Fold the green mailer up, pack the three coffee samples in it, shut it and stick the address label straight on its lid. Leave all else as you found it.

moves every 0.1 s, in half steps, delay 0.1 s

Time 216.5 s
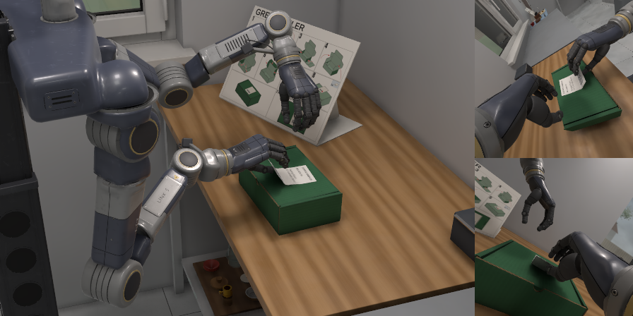C530 R521714613563568537564427526014t516532624i521561625m504561625r488562622l472563609e439721519 L533702643496599489456509589034t515478624i521428626m504429626r487428622l473426609e459687666

hold
Rt498500500
R498500496
hold
hold
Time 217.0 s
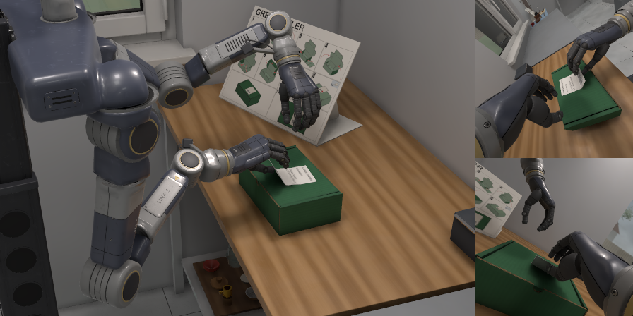C530 R521714613563568537564427526014t515532624i521561625m504561625r488562622l472563609e439721518 L533702643496599489456509589034t515478624i521428626m504429626r487428622l473426609e459687666

Rt499499500
R500500497
hold
hold
hold
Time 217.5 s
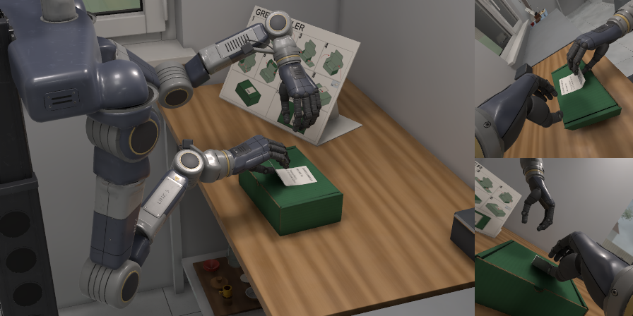C530 R521714613563568537564427526015t515531624i521561625m504561625r488562622l472563609e439721518 L533702643496599489456509589034t515478624i521428626m504429626r487428622l473426609e459687666

L472524480504500501500
R498498499 L445548463512500501500
L437556457513500502500
L446554462512500501500e454548489
Rt500500501 L468552477
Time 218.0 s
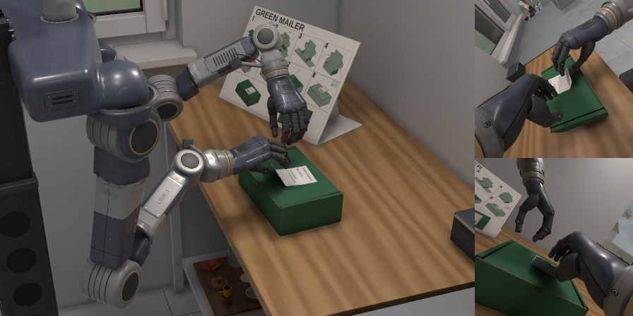C530 R521714613563568537564427526015t514531624i521561625m504561625r488562622l472563609e439721518 L524711637496600495456502590034t515478624i521428626m504429626r487428622l473426609e451697663

Rt500501500 L487546491
Rt500501500 L497536498
R498500499t500502499i500496500m500497500r500495500l500497501 L498528499
R494500498500504500500m500496500r500494500l500496501 L498516499
R493502500500510500500t500501500i500495500r500494500l501495500
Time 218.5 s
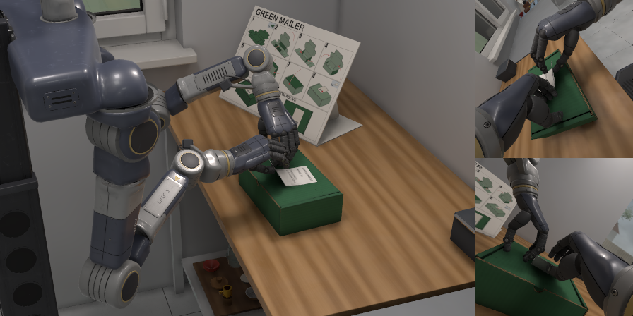C530 R521714613563568537564427526012t515533624i521559625m504559625r488560622l472562609e439721518 L520721634496600497456501590034t515478624i521428626m504430624r487428622l473426609e445703661

R494504501500512500500i500495500m500496500r500494500l501494500 Lm500498501
R494504501500512500500t500499500i500495500m500496500r500494500l500494500
R493502500498514499500i500495500m500496500l500495500 Li501501500
R493502500498514499500m500496500 Lm499498502
R493502500500512500500t500505499i499498499m500501500r500497499l500496500 Lt501500501m499497502
